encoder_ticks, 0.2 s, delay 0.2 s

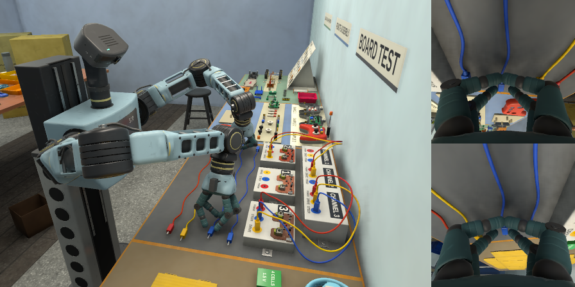R joints 120 32 -118 98 -74 97 -111, 462 -205 16, -7 -35 -93, 98 -20 0, 0, tips 19 -4 109, 19 8 109, -19 17 132, -19 -17 131. L joints 120 41 -118 101 -79 98 -118, 464 255 16, -6 36 -93, -99 -16 0, 0, tips 19 4 109, 19 -8 109, -19 -17 131, -19 17 131. Torso joints 483. Base. Camera 612 -814 539, -21 88 -43, 97 22 -1
3411,2418,707,3164,1204,3146,783,0,19,-4,109,19,8,109,-19,17,132,-19,-17,131,3416,2514,700,3198,1145,3159,707,0,19,4,109,19,-8,109,-19,-17,131,-19,17,131,483,0,0,2048

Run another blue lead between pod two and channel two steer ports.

3411,2428,707,3194,1201,3139,803,0,19,-3,108,19,5,107,-19,17,132,-19,-17,131,3416,2529,698,3229,1141,3154,724,0,19,3,108,19,-5,108,-19,-18,131,-19,18,131,483,0,0,2048
